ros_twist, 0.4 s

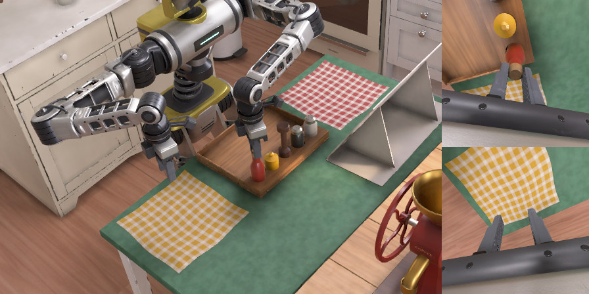R 304 -369 213, 0 0 -100, 97 -25 0, 40. L 375 -118 139, 1 1 -100, 87 -49 0, 22. Base. Camera 1312 -1004 1320, -58 47 -67, 71 70 -12

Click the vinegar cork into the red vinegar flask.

right_twist: {linear: {x: 0.000, y: 0.000, z: 0.000}, angular: {x: 0.00, y: 0.00, z: 0.00}}
right_gripper: {position: 0.040}
left_twist: {linear: {x: 0.000, y: 0.001, z: -0.014}, angular: {x: 0.00, y: 0.00, z: 0.00}}
left_gripper: {position: 0.012}
cmd_vel: {linear: {x: 0.000, y: 0.000}, angular: {z: 0.000}}
